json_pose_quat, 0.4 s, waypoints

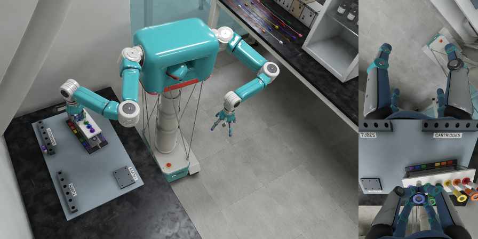R 129 -589 245, 1 -1 -100, -76 65 -1, 7, tips 0 -10 123, 12 0 122, 0 11 123, -9 0 122. L 394 138 152, 0 0 -100, 0 -100 0, 126, tips 0 73 123, 73 0 123, 0 -73 123, -73 0 123. Base. Camera 1141 -642 1483, -52 33 -79, 44 89 9
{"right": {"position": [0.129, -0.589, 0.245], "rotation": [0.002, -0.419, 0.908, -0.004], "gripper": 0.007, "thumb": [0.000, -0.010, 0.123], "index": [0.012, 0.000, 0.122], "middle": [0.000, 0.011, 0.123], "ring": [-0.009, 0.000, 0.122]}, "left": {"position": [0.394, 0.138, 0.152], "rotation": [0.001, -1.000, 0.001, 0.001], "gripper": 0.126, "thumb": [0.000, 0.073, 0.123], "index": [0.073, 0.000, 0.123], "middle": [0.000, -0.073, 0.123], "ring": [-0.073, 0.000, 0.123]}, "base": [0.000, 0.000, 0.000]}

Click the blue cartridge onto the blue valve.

{"right": {"position": [0.122, -0.545, 0.234], "rotation": [0.000, -0.485, 0.875, -0.001], "gripper": 0.000, "thumb": [0.000, 0.012, 0.108], "index": [-0.018, 0.000, 0.100], "middle": [0.000, -0.021, 0.098], "ring": [0.020, 0.000, 0.099]}, "left": {"position": [0.394, 0.138, 0.151]}}
